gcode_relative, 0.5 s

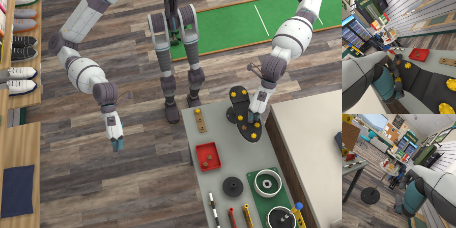R 664 -414 992, 36 -7 -93, 93 -7 37, 13, tips 24 35 134, 26 82 136, 9 54 93. L 654 202 935, 4 -1 -100, -80 61 -4, 8, tips 24 -37 133, 26 -75 136, 9 -56 78. Base. Camera 1260 -233 2255, -48 5 -88, 25 97 -8

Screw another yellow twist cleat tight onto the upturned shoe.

T1 G91 G1 X0.0 Y0.0 Z0.0 A0.0 B0.0 C0.0 S13.3
T2 G91 G1 X0.0 Y-0.9 Z-0.5 A0.1 B0.4 C-33.2 S0.0
